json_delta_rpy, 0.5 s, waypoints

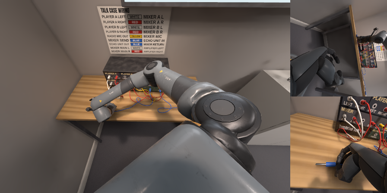R 561 -22 800, 26 27 -93, 59 -81 -7, 0, tips 18 36 108, 24 51 109, 6 44 67, -13 41 60. L 84 144 737, 21 -96 20, -87 -9 49, 12, tips 17 -26 108, 26 -66 109, 6 -44 75, -13 -40 67. Base. Head -35 52. Camera 111 -43 1442, 50 -36 -79, -58 -82 0

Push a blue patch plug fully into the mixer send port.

{"right": {"position": {"x": -0.1, "y": 0.0, "z": 87.2}, "thumb": {"thumb_x": 0.8, "thumb_y": 7.0, "thumb_z": -2.8}, "index": {"index_x": 0.0, "index_y": -7.0, "index_z": -3.9}, "middle": {"middle_x": 0.0, "middle_y": 1.0, "middle_z": -3.8}, "ring": {"ring_x": -0.1, "ring_y": 1.8, "ring_z": -3.7}}, "left": {"position": {"x": 0.0, "y": -0.1, "z": 0.1}, "thumb": {"thumb_x": -0.1, "thumb_y": 0.2, "thumb_z": -0.4}, "index": {"index_x": 0.5, "index_y": -0.8, "index_z": 0.0}, "middle": {"middle_x": 0.0, "middle_y": 0.0, "middle_z": 0.1}, "ring": {"ring_x": 0.0, "ring_y": 0.0, "ring_z": -0.1}}}
